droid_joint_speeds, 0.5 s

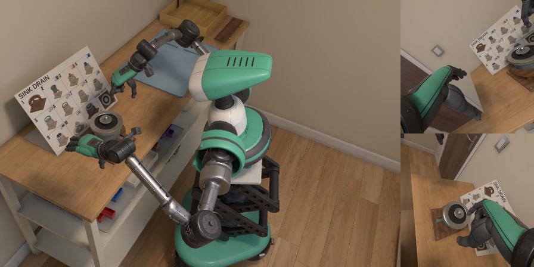R joints 135 33 -85 105 93 -78 47, 496 9 261, -1 -1 -100, 87 49 -1, 41, tips 15 8 125, 15 85 126, 7 43 74, -10 40 65, -22 40 58. L joints 116 91 -68 116 99 -62 6, 517 328 271, 32 -13 -94, -87 35 -34, 96, tips 15 12 123, 21 -106 124, 4 -106 125, -13 -107 122, -28 -104 102. Torso joints 137. Base. Camera 118 1066 1235, 4 -69 -72, -98 -15 10

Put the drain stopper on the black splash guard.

[0.02, 0.02, 0.02, 0.03, 0.02, -0.03, 0.01, 0.57, 0.000, 0.000, 0.000, 0.000, 0.000, 0.000, 0.000, 0.000, 0.000, 0.000, 0.000, 0.000, 0.002, 0.000, 0.002, 0.00, 0.00, 0.00, 0.00, 0.00, 0.00, 0.00, 0.00, 0.000, 0.000, 0.000, 0.000, 0.000, 0.000, 0.000, 0.000, 0.000, 0.000, 0.000, 0.000, 0.000, 0.000, 0.000, 0.000, 0.000, 0.000, 0.000]
